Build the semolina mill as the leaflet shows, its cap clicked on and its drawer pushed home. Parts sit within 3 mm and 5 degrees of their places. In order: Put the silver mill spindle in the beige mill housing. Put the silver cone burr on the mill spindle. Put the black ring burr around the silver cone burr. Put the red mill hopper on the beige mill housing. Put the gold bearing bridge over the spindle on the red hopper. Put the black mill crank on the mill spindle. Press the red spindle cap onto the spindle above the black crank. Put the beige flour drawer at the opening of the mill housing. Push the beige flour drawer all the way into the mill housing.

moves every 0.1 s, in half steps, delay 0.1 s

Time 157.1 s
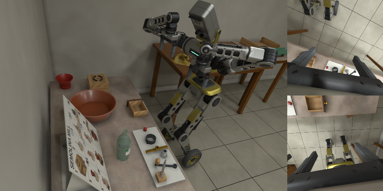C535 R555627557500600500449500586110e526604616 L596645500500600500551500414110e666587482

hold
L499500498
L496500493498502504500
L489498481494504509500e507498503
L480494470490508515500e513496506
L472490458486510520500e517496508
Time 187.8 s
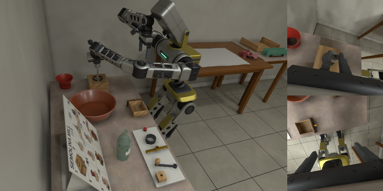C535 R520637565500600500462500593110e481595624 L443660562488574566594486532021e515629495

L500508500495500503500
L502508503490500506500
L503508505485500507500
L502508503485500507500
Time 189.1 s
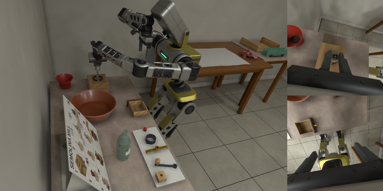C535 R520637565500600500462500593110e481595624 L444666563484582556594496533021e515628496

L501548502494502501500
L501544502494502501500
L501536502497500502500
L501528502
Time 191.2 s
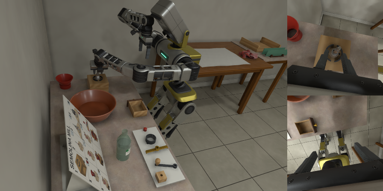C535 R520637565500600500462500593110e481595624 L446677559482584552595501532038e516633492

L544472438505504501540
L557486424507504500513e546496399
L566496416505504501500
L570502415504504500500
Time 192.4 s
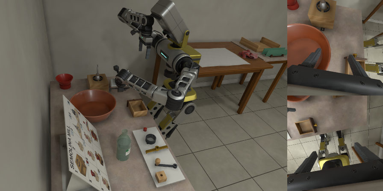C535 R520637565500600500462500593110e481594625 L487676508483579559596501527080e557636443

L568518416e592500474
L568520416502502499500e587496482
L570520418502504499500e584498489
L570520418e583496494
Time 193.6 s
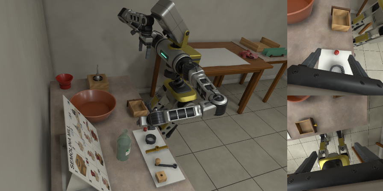C535 R520637565500600500462500593110e481595625 L531690455485574565598501522080e606634439

L538528458504504500500
L523526477504502500500
L511520491503502501500
L503510498
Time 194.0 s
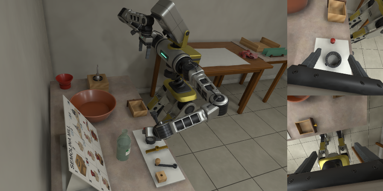C535 R520637565500600500462500593110e481595624 L539696447486572568598500520080e608634439

hold
hold
L500512500
L500524500
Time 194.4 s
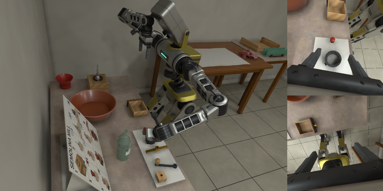C535 R520637565500600500462500593110e481595624 L539697447487572568598500519080e608634439

L500536500
L500540500
L500532500
L500520500
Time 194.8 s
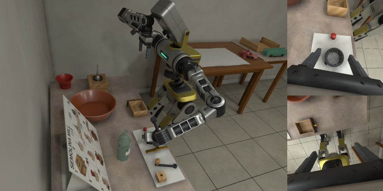C535 R520637565500600500462500593110e481595624 L539704447487572568598500519080e606636439

L500510500
hold
hold
L502500499500500500460
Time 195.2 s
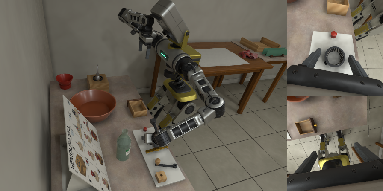C535 R520637565500600500462500593110e481595624 L539706447487572568598500519080e605637438

L502500499500500500460
L500500500500500500460
L500500500499500498490
L500500500499500498490
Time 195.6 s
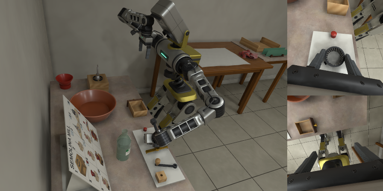C535 R520637565500600500462500593110e481595624 L539706447487572568598500519058e605637438

L500500500500500500490
hold
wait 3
L498486501500496500500
L494470506502490499500
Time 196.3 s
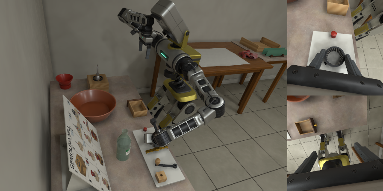C535 R520637565500600500462500593110e481595624 L539706447487572568598500519058e605637438

L481458519503482501500
L466452537504476502500
L453448554504476502500
L444448567505478501500
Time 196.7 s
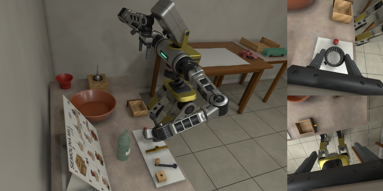C535 R520637564500600500462500593110e481595624 L535698451478571567595500531058e610634440

L438452575505480501500
L436454579504482502500
L436458579502484503500
L437460581502484503500
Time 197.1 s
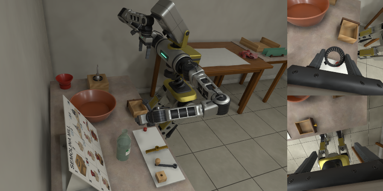C535 R520637564500600500462500593110e481595624 L522688466467569565589500545058e610633440

L437462581503486501500
L437462581503488501500e446508488
L434464580503488501500e437504489
L436464579501488502500
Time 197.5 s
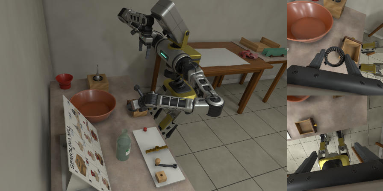C535 R520637564500600500462500593110e481594624 L508680484460568562584500554058e601635437

L437466581501488502500
L435466582504488502500
L435466582504490502500
L437468581501490502500
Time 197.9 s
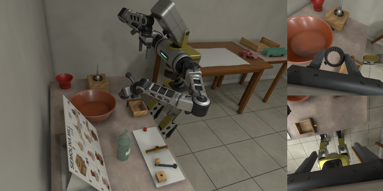C535 R520637565500600500462500593110e481594624 L494672502454566559579500561058e583636437

L435468582501488502500e402480520
L435468582501488502500
L434468580501488502500
L436470579503488501500
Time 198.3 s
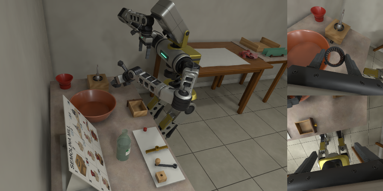C535 R520637565500600500462500593110e481595624 L480665520449565556574500567058e562633441

L434472580503486501500
L432472581501486502500
L432472581501484502500
L434474580502482503500
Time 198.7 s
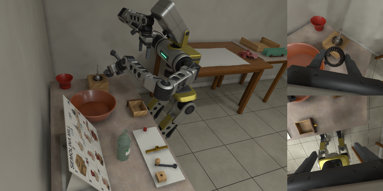C535 R520637565500600500462500593110e481595624 L465659537444565552568500574058e541629453

L433478578502480503500e429482583
L432482577502476503500e436480588
L439496565503468505500
L450516549501464506500
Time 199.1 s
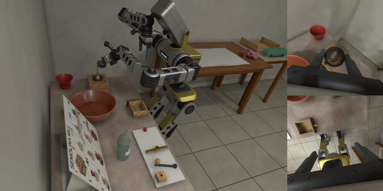C535 R520637564500600500462500593110e481594624 L451654555436563544556500583058e525625471

L471540525502476503500
L490562506501490502500
L497572495
L500572496
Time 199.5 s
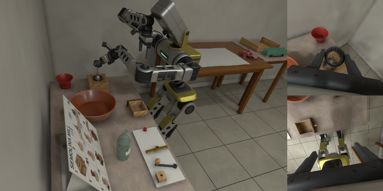C535 R520637565500600500462500593110e481594624 L444662562427560533541500591058e519630481

L501568497
L501560497e500530504
L499544498
L500528500
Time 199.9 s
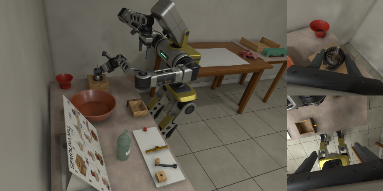C535 R520637565500600500462500593110e481594624 L444677562427560533541500591058e520638481

L502512499
L502504499
hold
hold
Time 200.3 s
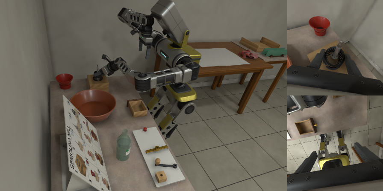C535 R520637565500600500462500593110e481594624 L444681562427560533541500591058e520640482

hold
L500502500501502502500
L498506501
L498510501500502504500
L498510501
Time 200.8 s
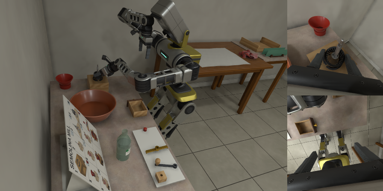C535 R520637565500600500462500593110e481594624 L444682562427559534542500591058e520641481

L500510500
L500508500
L502508499
L503506498
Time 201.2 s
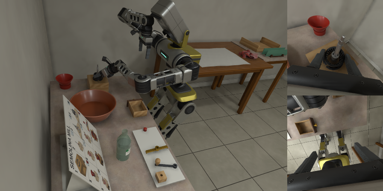C535 R520637565500600500462500593110e481594624 L444684562426559534542501591058e520643482

L505506497
L503508498500500496500
L500506500498500492500
L500504500494500487500
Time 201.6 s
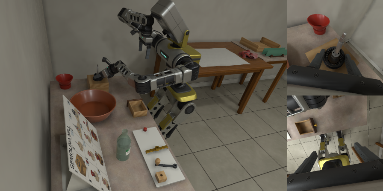C535 R520637565500600500462500593110e481594624 L444685562427560534543500590058e521644481

L500506500492500484500
L498508501492500484500
L498510501493500488500
L498506501495500491500
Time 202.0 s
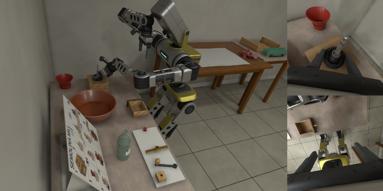C535 R520637565500600500462500593110e481594624 L444687562435569531542500591058e519640485

hold
hold
L500500500
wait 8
L500500500500500500517
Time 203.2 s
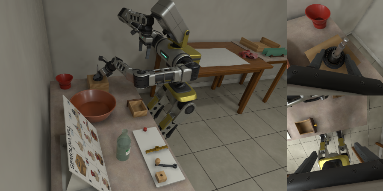C535 R520637565500600500462500593110e481594624 L444687562436571529542500591058e518639486

hold
hold
hold
L503496498
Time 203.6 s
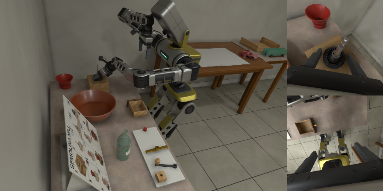C535 R520637565500600500462500593110e481594624 L444687562436571530542500591075e518639486

L511490495
L522478489
L530468484
L534456479
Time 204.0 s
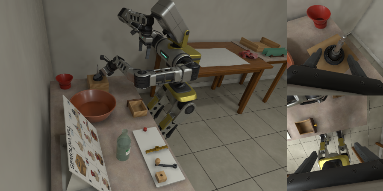C535 R520637565500600500462500593110e481594624 L447684561436571530542500591075e519637484

L533446473
R493500500498502501500 L528436457
R478500502497508502500 L523432442
R460500503496514505500 L519430428
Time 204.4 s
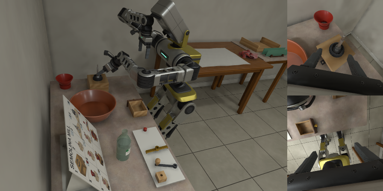C535 R519637565499600499463501593110e481595625 L454671553436571529542500591075e522631475

R439502504492520507500 L517434420e545458440
R421508506488524507460 L515438416
R405514509488528507460 L512444416
R395520508488528507460e502538557 L509456422
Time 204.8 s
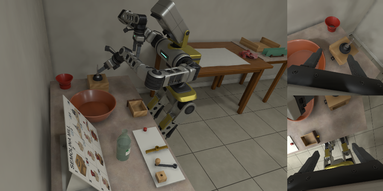C535 R504639566495600493478506597081e481599633 L458657536436571530542500591075e532623462

R392526507485528507470e506538552 L504468430
R391532510485526507500 L502488450499500498500
R391536510487524506500 L497508472
R393538509489522505500 L495514489
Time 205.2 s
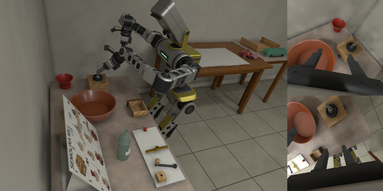C535 R481645568488598485498515599040e481608644 L459652523437572530543500590075e541621453

R396538509489520505500 L498508497
R397542508489520505500 L499502498
R397544508489520505500e502526515
R396544507489518505500e500522507
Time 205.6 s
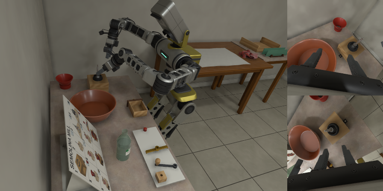C535 R458654570483596479513523596040e482617650 L458653522437572529543500591075e542622453

R397544508489516505500e497524502
R399548507489516502500e492522491
R399548507489516502500
R400548505488516503500
